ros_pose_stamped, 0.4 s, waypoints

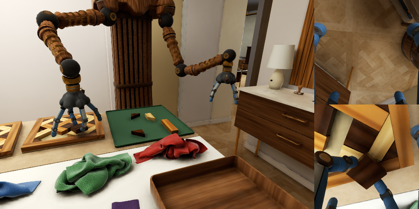R 663 -541 79, 0 0 -100, 92 39 0, 54, tips 0 -37 178, 116 0 176, 0 36 178, -115 0 177. L 680 392 117, 0 0 -100, 0 -100 0, 195, tips 0 110 179, 110 0 179, 0 -110 179, -110 0 179. Base. Camera 1557 -540 466, -85 41 -32, 43 90 1
right_pose: {position: {x: 0.6630, y: -0.5412, z: 0.0786}, orientation: {x: -0.552, y: -0.834, z: -0.001, w: 0.001}}
right_gripper: {position: 0.0539}
right_thumb: {thumb_x: 0.0000, thumb_y: -0.0371, thumb_z: 0.1781}
right_index: {index_x: 0.1158, index_y: -0.0002, index_z: 0.1764}
right_middle: {middle_x: -0.0001, middle_y: 0.0364, middle_z: 0.1782}
right_ring: {ring_x: -0.1151, ring_y: 0.0000, ring_z: 0.1772}
left_pose: {position: {x: 0.6798, y: 0.3916, z: 0.1174}, orientation: {x: -1.000, y: 0.000, z: 0.001, w: 0.000}}
left_gripper: {position: 0.1954}
left_thumb: {thumb_x: 0.0000, thumb_y: 0.1097, thumb_z: 0.1788}
left_index: {index_x: 0.1097, index_y: 0.0000, index_z: 0.1788}
left_middle: {middle_x: 0.0000, middle_y: -0.1098, middle_z: 0.1788}
left_ring: {ring_x: -0.1098, ring_y: 0.0000, ring_z: 0.1788}
base: {forward: 0.0000, left: 0.0000, turn_left: 0.000}

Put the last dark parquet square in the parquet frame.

right_pose: {position: {x: 0.6135, y: -0.6307, z: 0.0775}, orientation: {x: -0.458, y: -0.889, z: 0.002, w: 0.001}}
right_gripper: {position: 0.0391}
right_thumb: {thumb_x: 0.0000, thumb_y: -0.0262, thumb_z: 0.1737}
right_index: {index_x: 0.1160, index_y: -0.0002, index_z: 0.1764}
right_middle: {middle_x: -0.0001, middle_y: 0.0199, middle_z: 0.1713}
right_ring: {ring_x: -0.1159, ring_y: 0.0000, ring_z: 0.1770}
left_pose: {position: {x: 0.6797, y: 0.3915, z: 0.1175}, orientation: {x: -1.000, y: 0.000, z: 0.001, w: 0.000}}
